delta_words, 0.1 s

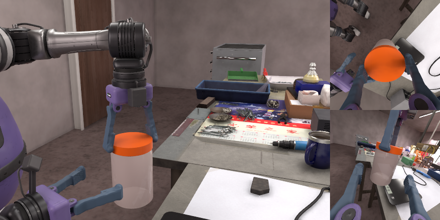R -134 311 542, 64 0 77, 77 0 -64, 100. L -72 249 614, 0 100 0, 85 0 53, 89. Camera 1240, 0 28 96, 100 0 0

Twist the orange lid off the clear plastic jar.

R right 26 away 30 tipaway 0 L right 1 tipaway 0 close 9
